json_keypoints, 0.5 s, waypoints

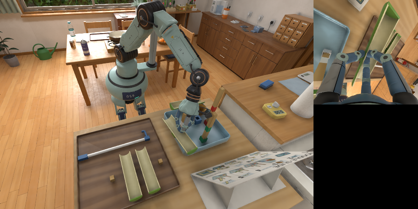R 587 108 194, 30 -34 -89, -5 -94 34, 0, tips 0 -11 146, 6 3 146, -4 5 146. Base. Camera 938 -187 773, -65 29 -70, 37 93 5
{"arm": {"points": [550.6, 148.5, 300.7, 587.5, 117.4, 190.4, 586.5, 98.5, 197.2], "thumb": [0.0, -10.6, 145.6], "index": [6.5, 3.5, 145.9], "middle": [-3.9, 4.8, 145.7]}, "base": [0.0, 0.0, 0.000]}

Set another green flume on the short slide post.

{"arm": {"points": [484.4, 249.9, 362.7, 524.8, 213.7, 254.7, 520.4, 187.0, 266.0], "thumb": [0.0, 5.1, 136.6], "index": [-14.0, -7.8, 130.7], "middle": [15.1, -8.4, 130.1]}, "base": [0.1, 0.0, 0.000]}
